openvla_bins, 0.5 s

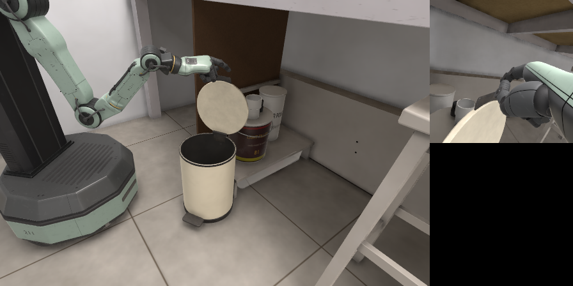R -10 -253 1005, 45 42 78, 88 -35 -32, 0, tips 41 93 114, 37 132 145, 7 48 77, -13 45 71. Camera 959, 1 -83 -55

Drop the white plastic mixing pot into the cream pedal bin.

197 97 176 79 126 135 0 128 128 128 128 128 128 128 128 128 128 128 128
